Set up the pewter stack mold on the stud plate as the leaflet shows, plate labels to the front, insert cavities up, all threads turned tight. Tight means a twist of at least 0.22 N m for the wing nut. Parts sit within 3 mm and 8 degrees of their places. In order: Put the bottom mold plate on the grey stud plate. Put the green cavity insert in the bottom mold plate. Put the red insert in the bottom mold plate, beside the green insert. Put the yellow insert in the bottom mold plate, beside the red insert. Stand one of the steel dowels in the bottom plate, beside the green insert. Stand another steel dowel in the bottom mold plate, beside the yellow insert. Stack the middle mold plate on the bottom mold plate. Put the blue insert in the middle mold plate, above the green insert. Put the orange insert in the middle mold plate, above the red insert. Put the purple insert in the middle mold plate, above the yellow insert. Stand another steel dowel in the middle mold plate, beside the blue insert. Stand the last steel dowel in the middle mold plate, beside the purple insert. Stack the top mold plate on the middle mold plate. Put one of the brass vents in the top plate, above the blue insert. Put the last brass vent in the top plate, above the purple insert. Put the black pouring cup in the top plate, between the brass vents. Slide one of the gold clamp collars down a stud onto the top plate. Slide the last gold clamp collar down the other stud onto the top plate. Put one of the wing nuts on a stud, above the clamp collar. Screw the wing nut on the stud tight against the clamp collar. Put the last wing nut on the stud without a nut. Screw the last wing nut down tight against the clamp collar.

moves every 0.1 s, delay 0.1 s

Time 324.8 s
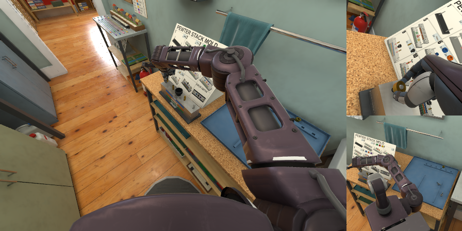C556 R488605378500600500525500597007t514525604i513553605m506537553r491536547l482535543e533546311

R499505499
R499505499
R499505499
R499503499
hold
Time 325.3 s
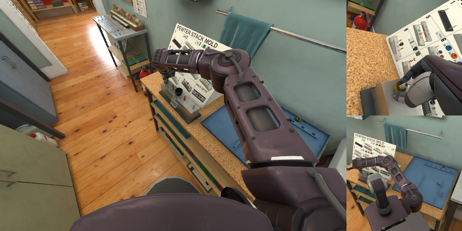C556 R488608378500600500525500597007t514525604i513553605m506537553r491536547l482535543e533548311

R499499499
hold
hold
hold
hold
